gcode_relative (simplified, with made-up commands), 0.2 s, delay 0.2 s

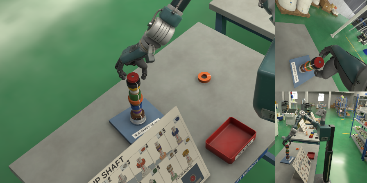R 556 33 260, -1 0 -100, 95 31 -1, 54, tips 15 12 124, 24 81 125, 6 81 125, -10 40 66, -21 39 60. Base. Camera -87 976 1396, 38 -57 -73, -87 -48 -8

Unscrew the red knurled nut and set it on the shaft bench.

G91 G1 X-0.2 Y1.8 Z0.5 A-0.1 B-0.4 C-22.6 S54.6
